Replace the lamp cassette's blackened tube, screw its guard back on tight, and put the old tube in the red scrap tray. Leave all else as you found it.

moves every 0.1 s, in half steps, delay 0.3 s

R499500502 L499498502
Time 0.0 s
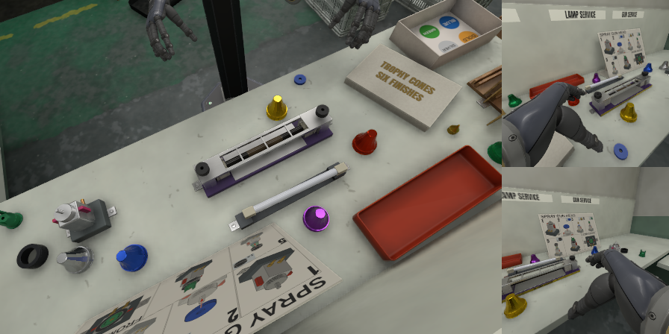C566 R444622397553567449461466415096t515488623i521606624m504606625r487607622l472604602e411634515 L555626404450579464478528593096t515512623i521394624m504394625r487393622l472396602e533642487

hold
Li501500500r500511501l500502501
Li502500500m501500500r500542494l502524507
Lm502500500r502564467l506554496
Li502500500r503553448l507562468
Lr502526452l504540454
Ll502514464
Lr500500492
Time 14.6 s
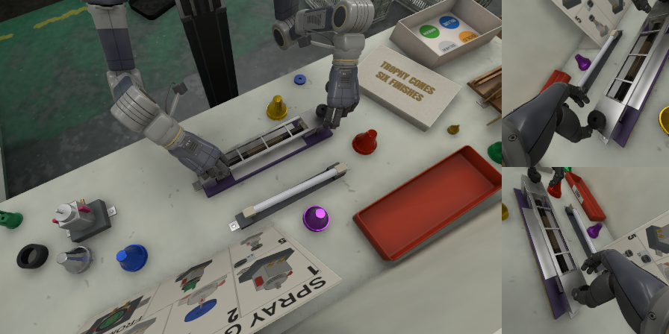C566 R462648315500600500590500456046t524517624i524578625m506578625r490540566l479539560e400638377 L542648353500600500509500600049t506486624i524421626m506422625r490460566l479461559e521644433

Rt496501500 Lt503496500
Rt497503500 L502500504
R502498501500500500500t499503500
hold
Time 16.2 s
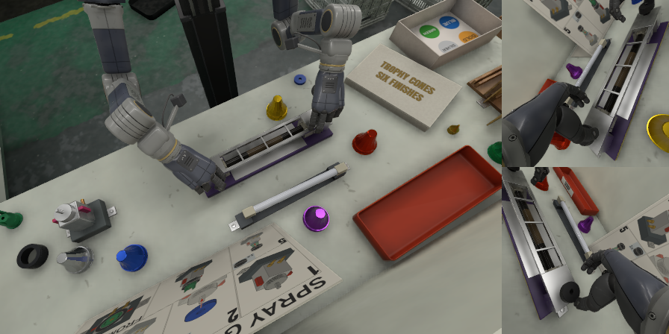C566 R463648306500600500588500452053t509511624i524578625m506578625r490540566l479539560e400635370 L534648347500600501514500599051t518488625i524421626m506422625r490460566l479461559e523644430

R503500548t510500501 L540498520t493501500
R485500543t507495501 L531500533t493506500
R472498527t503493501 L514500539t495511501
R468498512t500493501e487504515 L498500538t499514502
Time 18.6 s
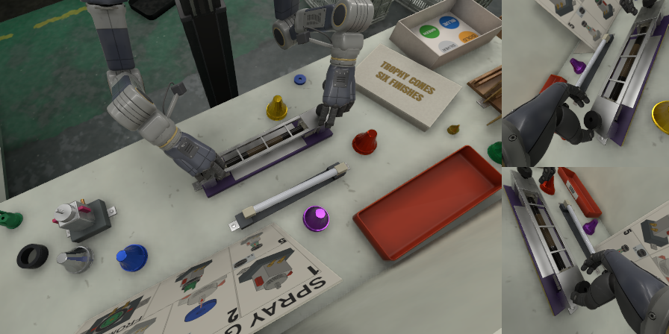C566 R460648314500600500588500452047t521514625i524576625m506577625r490540566l479539560e400638377 L540648353500600500514500599053t507489624i524421626m506422625r490460566l479461559e523644432

R498498503500490500500t501520496i499496498m500495498r500500497l500500497 L514498526t501500500i500512500m500512500
R499498502500482500500t501522495i499491498m500491497l501500497 L541498521t500494499i500503499m500502499
R500498500500464500500m500492498r500500497l501501497 L534498511500498500500t500497500i500503500m500502500
R502500501500444500500i499491499m500491498r500500497 L514498505500496500500t500490500i500504500m500501500
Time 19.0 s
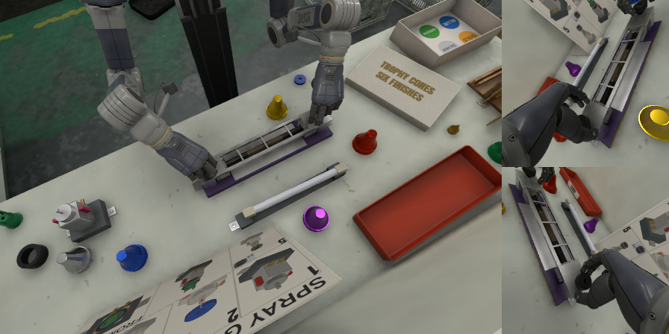C566 R457648315500600500589500455034t515522624i523570625m506572625r490540565l479539559e399639379 L535648356500600500515500599052t516491625i524424626m506424625r490460566l479461559e518644435

R499498502500426500500l500500498e480466440 L501498503500490500500t499488500i500504500m500500501
R499498502500418500500t501516496i499491498m500491497r500500497l500500498 L499498502500480500500t499487500i499500500m500499500
R500498500498424499500t501517496i499491498m500490497l500500498 L499500502500454500500t500497499i499504499m500503499
R502496501499438497500 L498500503500428500500t501494498i499507498m500507497r500500498l500499498
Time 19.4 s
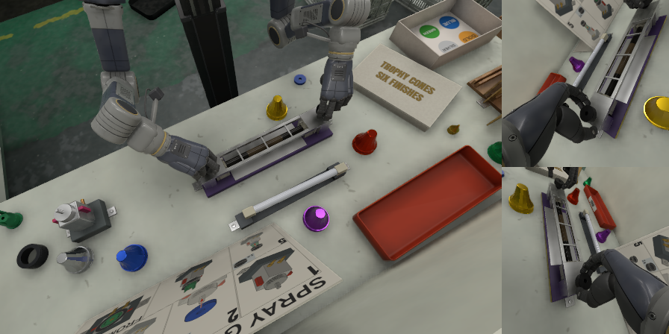C566 R456648315500600500599500486028t515526623i524568625m506570625r491540561l479540555e397636374 L541647357500600500512500599041t515484625i524429626m506428626r490460566l479461559e519644435

R501492503501464498500t501518496r499501498l500501498 L498498503500410500500t501489497i499511498m500510497r500500497l501500497
R501490503500488500500 L499498504501402498500t501486496i499511497m500509497
Rt501516496i499494498m499492497r500501498l500501498 L499498504501406498500t501487497r500500497l501500497
R501496503t501513497i499495499m499494498r500501499 L499498504500420500500t501485496i498513497m499511497r500500497
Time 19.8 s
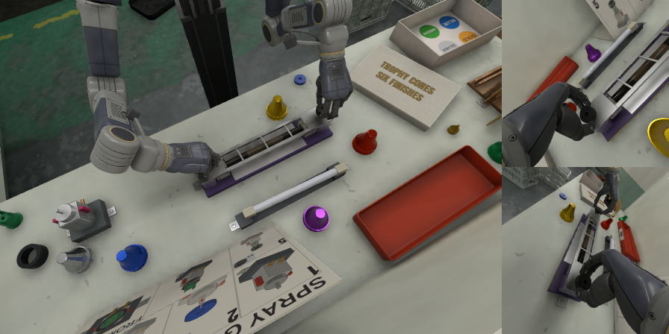C566 R456647315500600501593499538028t515525624i524567625m507570625r490540559l479540553e396627360 L540647357500600500463500593030t515475623i524431625m506430624r490460564l479461558e513645438

Rr500501499l500501499 L499494504500452500500l500500498
Rm500494498r500501499 L499490504r500500497l500500498
Rr500501499 Lm500510497l500500498
hold
